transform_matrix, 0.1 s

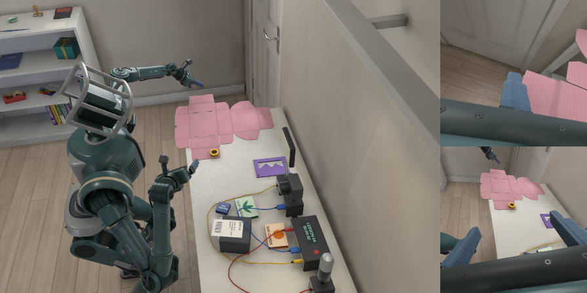R 313 -137 301, 31 87 -39, 91 -14 40, 110. L 449 727 57, 75 13 -65, 15 -99 -2, 0. Base. Camera 379 -1174 1342, 6 73 -68, 99 -14 -7
right matrix: -0.289 0.906 0.308 0.313 0.479 -0.142 0.866 -0.137 0.829 0.398 -0.393 0.301; gripper: 0.110
left matrix: 0.649 0.151 0.745 0.449 0.084 -0.988 0.128 0.727 0.756 -0.021 -0.654 0.057; gripper: 0.000
base: 0.000 0.000 0.000

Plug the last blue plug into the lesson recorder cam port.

right matrix: -0.289 0.906 0.308 0.313 0.479 -0.142 0.866 -0.138 0.829 0.398 -0.393 0.301
left matrix: 0.651 0.078 0.755 0.448 0.038 -0.997 0.070 0.734 0.758 -0.017 -0.652 0.033
